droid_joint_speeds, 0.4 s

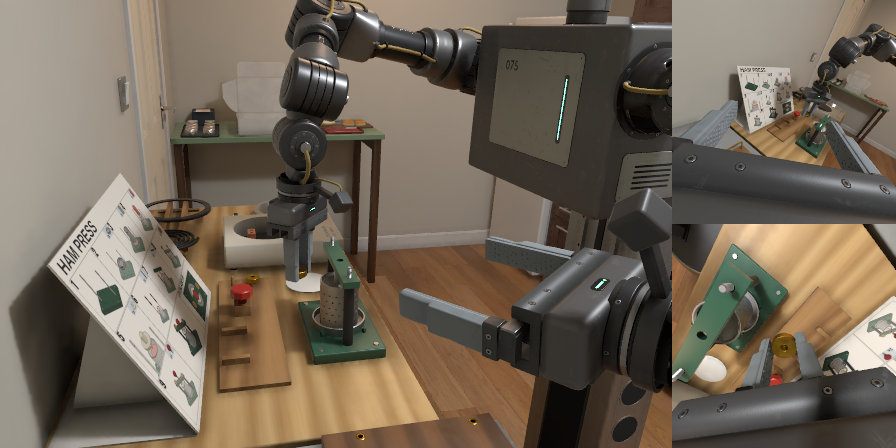R joints 104 -3 -117 85 -64 16 -138, 528 -8 999, 1 0 -100, 69 72 0, 28. L joints 10 64 15 97 -59 44 -122, 497 419 1179, 45 -89 -7, -89 -45 9, 110. Torso joints 806. Camera 716 763 1364, -29 -89 -34, -95 30 2

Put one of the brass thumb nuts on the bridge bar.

[0.25, -0.03, 0.06, 0.43, 0.09, 0.06, -0.28, 0.83, -0.01, 0.00, 0.00, 0.00, 0.00, 0.00, -0.01, 0.00, 0.003]
